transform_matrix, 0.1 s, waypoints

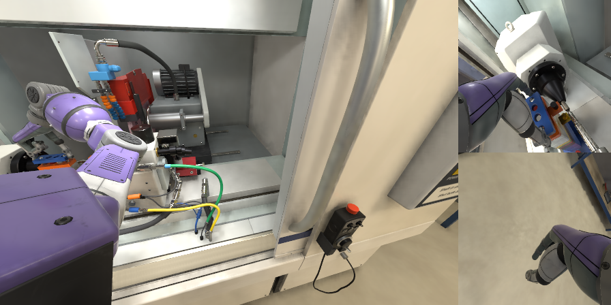R 60 -372 640, -48 4 -88, 68 -62 -39, 13, tips 14 27 125, 15 67 125, 6 43 74, -10 40 66. L 59 804 1173, -1 1 -100, 76 -65 -1, 59, tips 15 4 125, 15 -96 126, 6 -45 63, -10 -43 56. Base. Head 37 31. Camera 75 54 1457, 68 52 -52, 60 -80 0
right matrix: 0.562 0.676 -0.476 0.060 0.782 -0.622 0.040 -0.372 -0.270 -0.395 -0.878 0.640; gripper: 0.013; thumb: 0.014 0.027 0.125; index: 0.015 0.067 0.125; middle: 0.006 0.043 0.074; ring: -0.010 0.040 0.066
left matrix: 0.652 0.758 -0.008 0.059 0.758 -0.652 0.011 0.804 0.003 -0.013 -1.000 1.173; gripper: 0.059; thumb: 0.015 0.004 0.125; index: 0.015 -0.096 0.126; middle: 0.006 -0.045 0.063; ring: -0.010 -0.043 0.056
base: 0.000 0.000 0.000
head: 0.649 0.549

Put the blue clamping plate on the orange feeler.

right matrix: 0.562 0.676 -0.477 0.060 0.782 -0.623 0.040 -0.371 -0.270 -0.395 -0.878 0.640; thumb: 0.015 0.028 0.124; index: 0.015 0.066 0.125
left matrix: 0.652 0.758 -0.008 0.059 0.758 -0.652 0.011 0.804 0.003 -0.014 -1.000 1.165; gripper: 0.044; thumb: 0.015 -0.014 0.126; index: 0.016 -0.078 0.128; ring: -0.010 -0.042 0.056
head: 0.640 0.550
